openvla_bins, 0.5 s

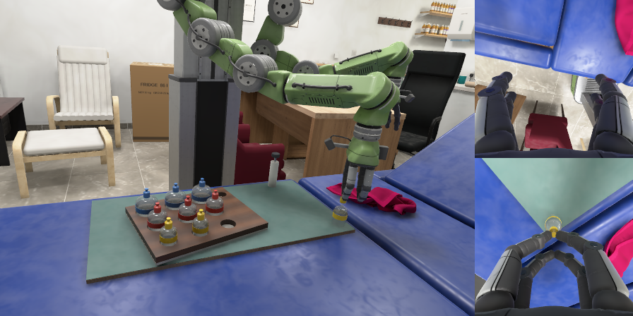R 290 92 780, -7 94 35, 23 -32 92, 4, tips 19 -10 147, 18 10 147, -18 7 146, -18 -5 146. L 526 -112 1147, -7 94 34, -84 13 -52, 126, tips 18 74 147, 18 -74 147, -18 -74 147, -18 74 147. Base. Camera 1134, 7 -94 -34

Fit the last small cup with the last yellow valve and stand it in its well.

126 140 133 129 128 128 0 128 128 128 128 128 128 128 128 128 128 129 127 128 128 128 128 128 128 255 128 128 128 128 128 128 128 128 128 128 128 128 128 128 128
